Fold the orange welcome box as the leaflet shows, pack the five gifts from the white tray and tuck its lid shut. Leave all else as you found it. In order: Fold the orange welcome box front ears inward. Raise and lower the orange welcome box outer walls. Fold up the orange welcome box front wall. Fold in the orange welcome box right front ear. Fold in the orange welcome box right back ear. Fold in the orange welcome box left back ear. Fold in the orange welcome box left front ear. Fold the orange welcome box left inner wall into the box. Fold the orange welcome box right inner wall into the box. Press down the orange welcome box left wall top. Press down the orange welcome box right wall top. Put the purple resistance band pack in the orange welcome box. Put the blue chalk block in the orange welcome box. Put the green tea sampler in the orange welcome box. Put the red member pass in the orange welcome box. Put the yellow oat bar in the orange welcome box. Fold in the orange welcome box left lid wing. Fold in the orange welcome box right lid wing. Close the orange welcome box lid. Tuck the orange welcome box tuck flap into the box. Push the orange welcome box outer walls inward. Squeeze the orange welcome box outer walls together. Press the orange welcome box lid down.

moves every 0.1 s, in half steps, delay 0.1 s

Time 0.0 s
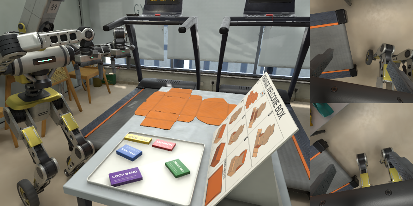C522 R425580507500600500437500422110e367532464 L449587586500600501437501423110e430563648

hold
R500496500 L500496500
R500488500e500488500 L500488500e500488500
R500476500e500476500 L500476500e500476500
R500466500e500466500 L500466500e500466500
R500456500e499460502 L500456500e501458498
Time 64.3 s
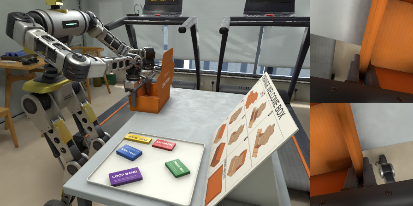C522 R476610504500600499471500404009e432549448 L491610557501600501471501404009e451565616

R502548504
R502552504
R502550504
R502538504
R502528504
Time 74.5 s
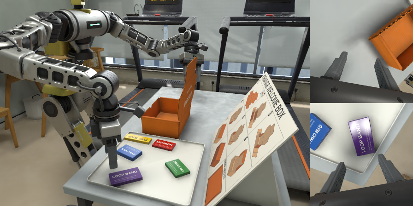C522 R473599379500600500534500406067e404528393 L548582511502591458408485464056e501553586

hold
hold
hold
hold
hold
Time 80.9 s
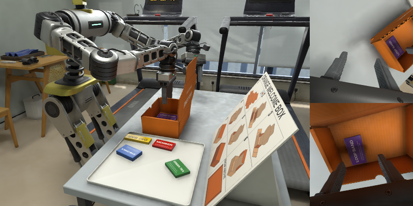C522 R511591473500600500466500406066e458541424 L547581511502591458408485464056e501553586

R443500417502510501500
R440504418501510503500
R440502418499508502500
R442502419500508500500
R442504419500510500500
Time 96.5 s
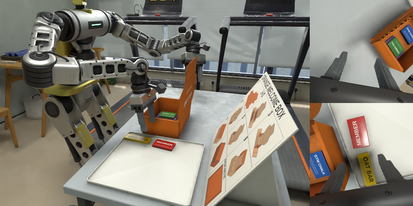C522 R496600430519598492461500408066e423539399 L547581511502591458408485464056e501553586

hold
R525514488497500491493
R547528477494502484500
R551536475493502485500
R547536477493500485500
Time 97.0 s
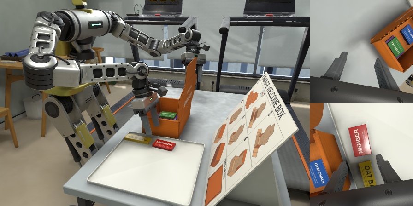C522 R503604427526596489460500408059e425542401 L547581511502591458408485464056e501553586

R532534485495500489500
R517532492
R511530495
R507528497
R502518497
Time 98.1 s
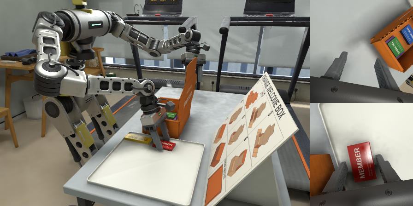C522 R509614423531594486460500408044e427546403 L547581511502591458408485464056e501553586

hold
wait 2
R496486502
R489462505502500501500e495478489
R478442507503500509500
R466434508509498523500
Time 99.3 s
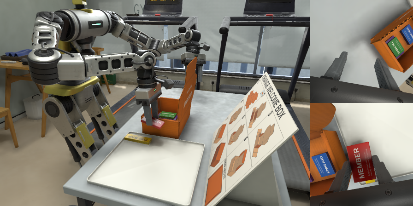C522 R499591432510599496463500407044e431537401 L547581511502591458408485464056e501553586

R532494602491494477500e550512527
R535510597491494474500
R532530587491494474500
R522558564494496481500
R511584530
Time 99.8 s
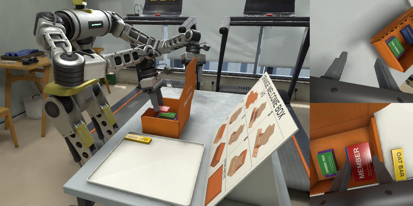C522 R507594458530595489468500405044e442545411 L547581511502591458408485464056e501553586

R503588507
R498566499501500498500
R498536499
R498514499
R500504500
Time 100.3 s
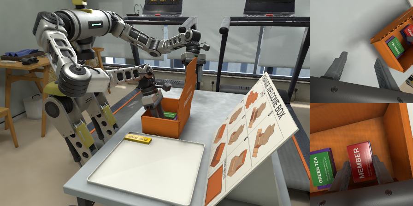C522 R507611460533594489468500405044e441551413 L547581511502591458408485464056e501553586

hold
R501500498
R501500498500500500522
hold
hold
hold
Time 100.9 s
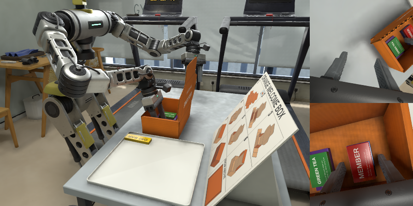C522 R508611459533594489468500405066e441551413 L547581511502591458408485464056e501553586

R500480500
R500442500e508472488
R495414497e510460485
R488410489501500503500e502460479
R471430475503500509500
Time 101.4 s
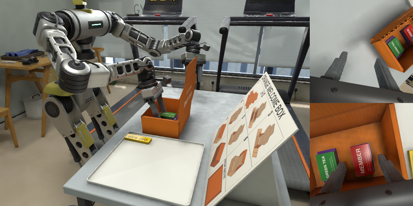C522 R507598459533594489468500405066e442544410 L547581511502591458408485464056e501553586

R447462457506502519500
R430486443507502524500
R425496439507500524500
R425500439509502523500
R424504438509502526500
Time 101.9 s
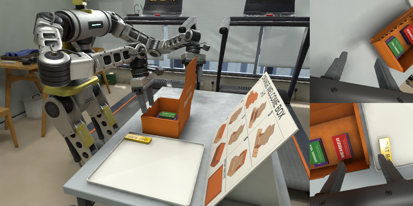C522 R491590446515599495468500405066e427537400 L547581511502591458408485464056e501553586

R436520449507502522500
R457548471506502516500
R476552489503500509500
R491528496
R498506499
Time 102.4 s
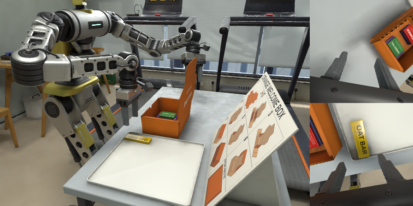C522 R478598436500600500467500406066e418537397 L547581511502591458408485464056e501553586

hold
hold
R525526488500502500480
R548552480e534516514
R540558484
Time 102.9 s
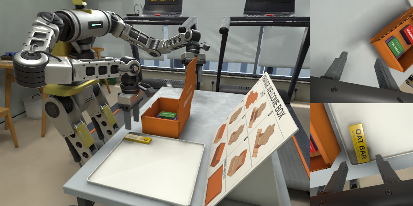C522 R483604434500600500466500406046e421539399 L547581511502591458408485464056e501553586

R524550490
R509546497
R503538499
R500522500
hold
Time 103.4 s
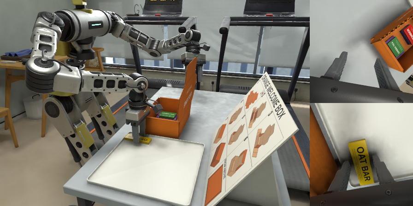C522 R486615433500600500466500406046e424543401 L547581511502591458408485464056e501553586

hold
R500500500500502500480
hold
hold
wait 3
R500496500
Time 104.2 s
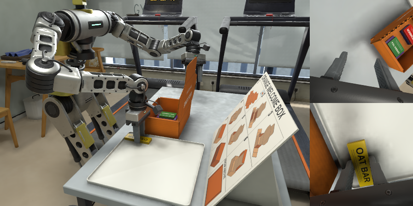C522 R487615433500600500465500406031e424543401 L547581511502591458408485464056e501553586

R500476500
R500452500
R499430497
R501416498499498502500
R509414511
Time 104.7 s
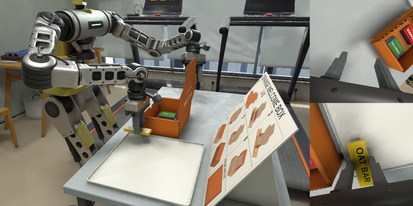C522 R486600433500600500465500406031e423538399 L547581511502591458408485464056e501553586

R522424532500498500500
R536454556
R548482574e576508535
R554498583e582510544
R554500583500498500500e580510550
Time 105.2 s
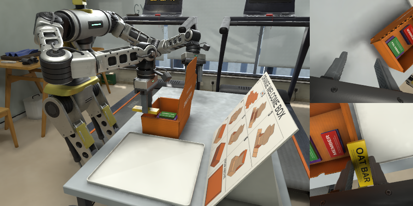C522 R497590448500600500466500406031e439538406 L547581511502591458408485464056e501553586

R553500585e577512558
R553500585e572508561
R553502585501498498500
R553504582
R548522574
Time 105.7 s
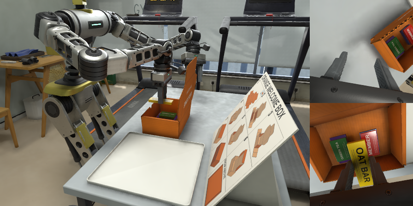C522 R511590472500600500468500405031e458540423 L547581511502591458408485464056e501553586

R540544562
R522570535
R507584512
R500572500
R500546500
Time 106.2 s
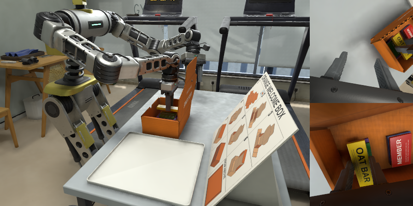C522 R517607480500600500468500405031e462548434 L547581511502591458408485464056e501553586

R500520500
R498506499
hold
hold
R500500500500500500535
hold
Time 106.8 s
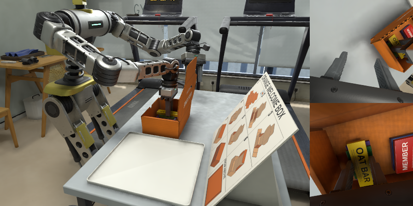C522 R517610480500600500468500405036e461549434 L547581511502591458408485464056e501553586

hold
R500500500
R500492500
R500454500e506474487
R499414497500498500500
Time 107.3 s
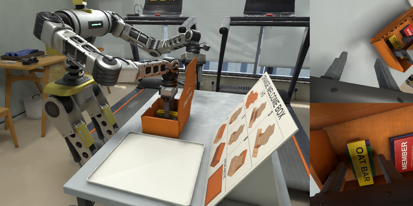C522 R517606480501600500468500405066e462547433 L547581511502591458408485464056e501553586

R495406479502490497500
R488420460506480492500
R484446445508474488500
R481468439507470486500
R481480436507466486500
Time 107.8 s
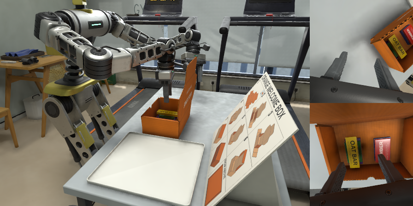C522 R514587469509599506487507401066e455539419 L547581511502591458408485464056e501553586

R481482436510466485500
R481484436510468485500
R481482436510468485500
R481480436509466484500
R481482436507466486500
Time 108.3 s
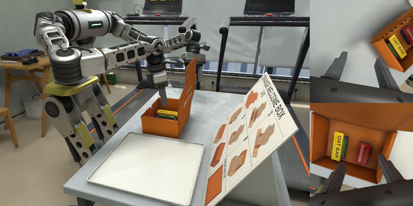C522 R508582452520596520520516403066e436537404 L547581511502591458408485464056e501553586

R481482436507468486500e436480466
R481482436510468485500
R487480440510466485500
R495482448509466484500 L501498498498502499500
R503482453509466484500 L503490495494514498500
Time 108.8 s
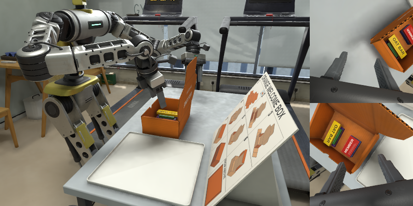C522 R505577435525590535551518416066e422533397 L547581511502591458408485465056e501553586

R509482458509466484500 L503480492488526497500
R519482462509468484500 L504474491483532496500
R524484468510468485500 L506474492482534495500
R529484472509466487500 L507474490482534495500
R534484475509466484500 L504476491485532494500
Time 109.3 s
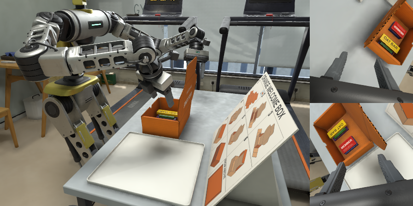C522 R510572425524583551577516438066e425534398 L548575509491584446401486495056e502551585

R536484476509466484500 L502476489485532494500
R536484476509468484500 L502478489483534496500
R537492482509468484500 L501482484483534496500
R537504492506470485500 L499492477483530496500
R529524515504480491500 L491516467488520497500
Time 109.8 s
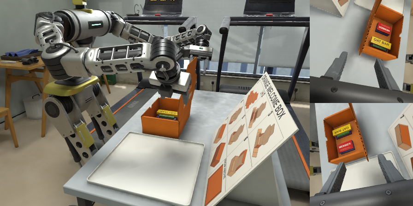C522 R520569420518575564594507466066e441534405 L549570505477575438404493527056e505548579

R518542534 L485540461
R512552542 L482550459500502500500
R511548541 L483546462
R506530526 L490530476
hold
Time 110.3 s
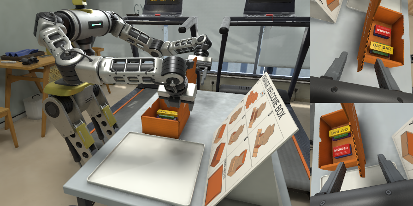C522 R523580430516574565595506469066e444540409 L545580495475574438405493531056e503552573

L500500500
hold
hold
L500500500
L497498501
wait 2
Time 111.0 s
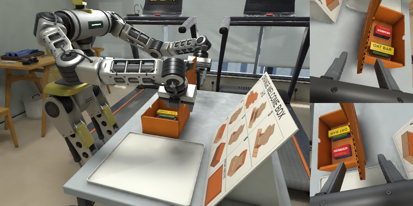C522 R523580430517574565595506469066e444540409 L545580495475574438405494531056e503552573

hold
R501500503500498500460 L501500503500504500460
R501500503500496500460 L501498503500508500460
R501500503500496500460 L500498500498506499460
R499500502500500500500 L500500500498498499483
R493500503498516499500e466502479 L495500504501484498500
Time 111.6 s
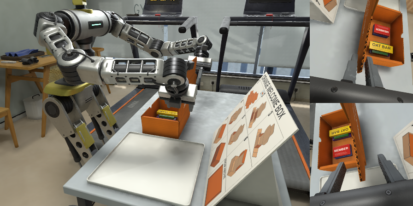C522 R523580430515574565595506471065e444540409 L545580496473574438406494533002e503552573

R488500504498530496460 L489500505502472497500
R484498506498536496467 L484500506501466496500
R485498507498536496500 L482500505501464496500
R487498508498536496500 L483500503501464496500
R485500507498536496500 L484500501501464496500
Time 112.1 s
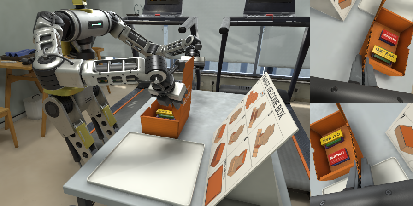C522 R520580432537575555581502442003e427541401 L541580497496574433400498503002e496560584

R486500510499536497500 L484500501501464496500
R486500510499536497500 L483502500501464498500
R488502511499536497500 L484502499501466498500
R489502509499534497500e469484489 L487502498499466497500
R490502510499532497500 L487502498499466497500
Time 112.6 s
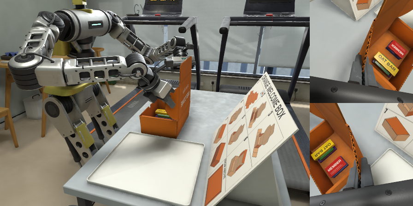C522 R516580434556574538557499418003e415539397 L537580497521573436405501470002e490566589

R490500510499534497500 L486500495499466497500
R491502513499536497500 L486502495498466499500
R491502513499536497500 L486502495498464499500
R494502513501536496500 L487502494498464499500
R495502511501536496500 L488502492498466499500
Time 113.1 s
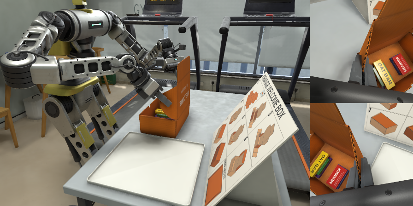C522 R514580437568572517527497404003e412539397 L533580496544571445421503439002e485572586

R498502513501536496500 L488502492498466499500
R498504513501534496500 L488502492497464498500
R498504513502534494500 L490504490497464498500
R498504513502536494500 L490504490497466498500e485514461
R500502514501536491500 L490502490495466497500
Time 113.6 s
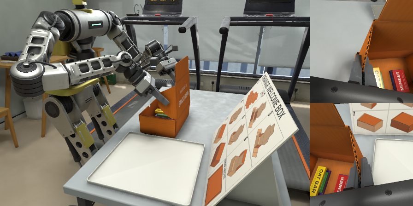C522 R513581441572569493492498400003e416548401 L530581494563568462446502416002e480577576

R500504514501534491500 L491504489495466497500
R499506512501532491500 L491504489495468497500
R499506512502530489500 L491506492495472494500
R495510511498520482500 L489508495492482487500
R489514509494508474500 L486512500491492477500
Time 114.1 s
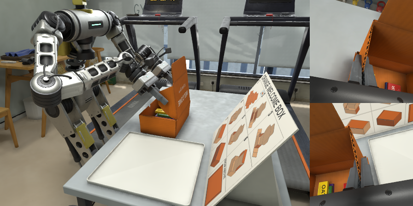C522 R512582444574561471464501407003e421558408 L528582492577560477472499404002e474581568

R485516507491502470500 L483516503490498472500
R485518507490500469500e463516504 L485516504490500472500
R488518507489500470500 L486518503490500472500
R489520505489498470500 L488518504490502472500
R488522504489496470500 L488520504493504471500e487504533
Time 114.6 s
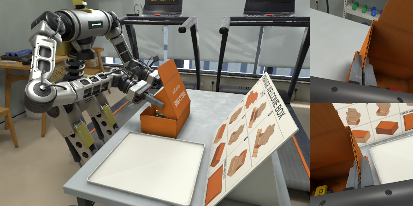C522 R508586445588535466463502407003e412563410 L524586493590534473473497404002e466585577

R488520504489496473500 L489518502495504472500e492502526
R493514503492498483500 L494512501497502483500
L498506499
R501504503
hold
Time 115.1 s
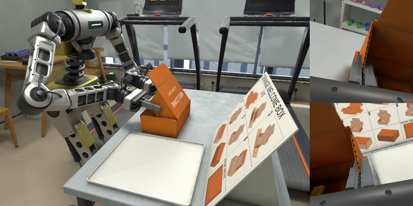C522 R507588445592520466465502406003e408566412 L523588494594520471471497404002e465585581

R502504501502498501540
R502504501502498501540
R502504501500498500537
hold
R493498503
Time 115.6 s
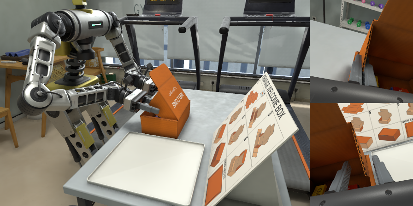C522 R507589446592520467466502406045e408566412 L522589493593521471471498404002e465585581

R462492517500502500500
R432486531499504502500
R424484523497500505500
R436486502493494510500e465468473
R459490472489488517500e470436452
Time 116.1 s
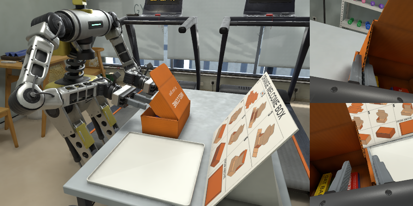C522 R492586450591524467467499406045e400564410 L522589493593521471471498404002e465585581

R482494449484480523500
R497492447483478525500
R505488460483478525500
R512484472483476525500
R517480478483476525500
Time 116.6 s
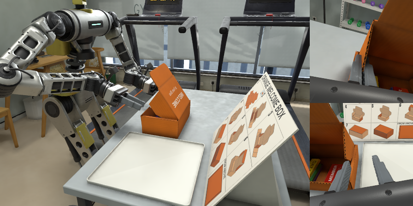C522 R491583439590540481489478403045e395542398 L523588493593521471471498404002e465585581

R520478482483478525500
R519478486483476525500
R520478489483476525500
R521476487483478525500
R521476490485478526500
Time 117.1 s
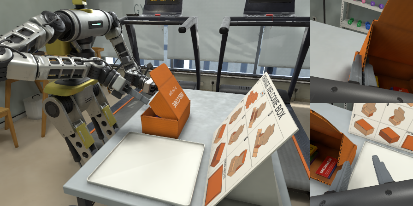C522 R496576435581558492516463408045e397532395 L523588493593521471471498404002e465585581

R519476494485476526500
R518474498483476525500
R516472501483476525500
R516470509483476525500
R513468516483478525500
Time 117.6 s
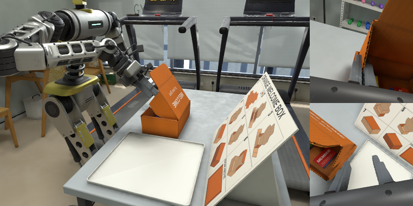C522 R501569435567574498545457422045e406529394 L523589493593521471471498404002e465585581

R513464521483478525500
R513462523483476525500
R512462525485476526500
R512462525483478525500
R514464526483478525500
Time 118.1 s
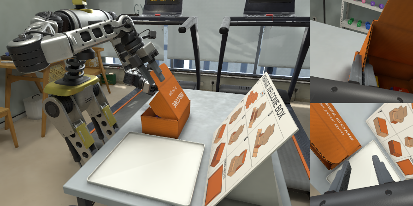C522 R504558441548588498570460441045e425527397 L523589493593521471471498404002e465585581

R515468532483478525500
R518478548483478525500
R520488567484480523500e593478549
R520502581488484518500e588482555
R514514585491486513500e575492556
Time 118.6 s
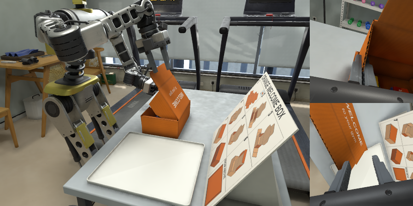C522 R509554456529595492588470462045e448521408 L522589493593521471471498404002e465585581

R496528565494492505500
R478536539 L500498500
R473548518498498496500
R480556511498498492500
R495560504501500496500
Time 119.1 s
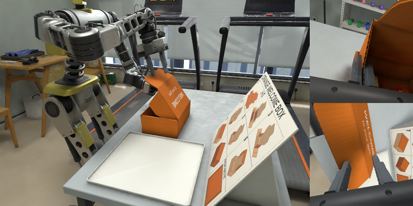C522 R505563467530595488589468468045e453526412 L523589494594520471471497404002e465585581

R509562497503502502500
R519560494504502508500
R522556493507500512500
R513552495
R508550496503502509500
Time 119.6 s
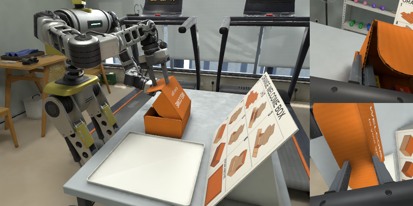C522 R508571466527596491590472467044e452530413 L524589494595519473473500404002e465584580

hold
hold
L490492493498504506522
hold
L490494493
L498500499499502504500
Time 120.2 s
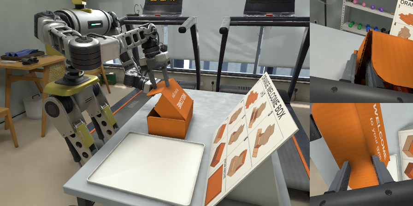C522 R509577466524597491591475466045e452532413 L523588493594519472471499404024e465585580

R498500499 L493498503
L463492516501498503500
L432486531502496501500
L438480545503502502500e476502542
R501504498499498497500 L464484553505510503500e500488568
